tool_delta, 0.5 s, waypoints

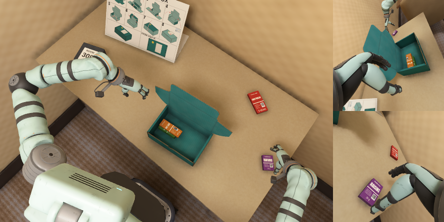R 441 1070 199, -2 100 0, 4 0 100, 81, tips 12 -11 103, 17 89 104, 4 90 105. L -128 885 414, 0 100 0, -100 0 9, 53, tips 12 -6 105, 18 -72 106, 3 -73 106. Base. Camera 1144, -1 93 37, 100 1 0

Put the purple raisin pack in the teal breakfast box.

R501501529500498500495t500509501i500496501m500494500 L501500500500500500501t500500500i500500500m500500500 B500500500
